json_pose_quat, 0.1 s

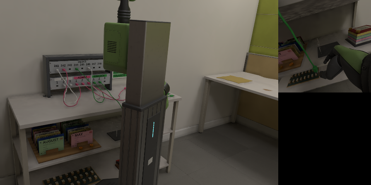R 155 -291 536, 50 51 -70, 67 -74 -6, 17, tips 15 24 124, 15 70 125, 6 43 74, -10 41 66. Base. Camera -685 992 1352, 50 -81 -30, -84 -54 7
{"arm": {"position": [0.155, -0.291, 0.536], "rotation": [0.165, -0.864, -0.321, -0.350], "gripper": 0.017, "thumb": [0.015, 0.024, 0.124], "index": [0.015, 0.070, 0.125], "middle": [0.006, 0.043, 0.074], "ring": [-0.010, 0.041, 0.066]}, "base": [0.000, 0.000, 0.000]}

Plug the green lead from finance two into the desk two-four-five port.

{"arm": {"position": [0.163, -0.282, 0.528], "rotation": [0.163, -0.869, -0.322, -0.340], "gripper": 0.020, "thumb": [0.015, 0.022, 0.124], "index": [0.015, 0.072, 0.125]}}
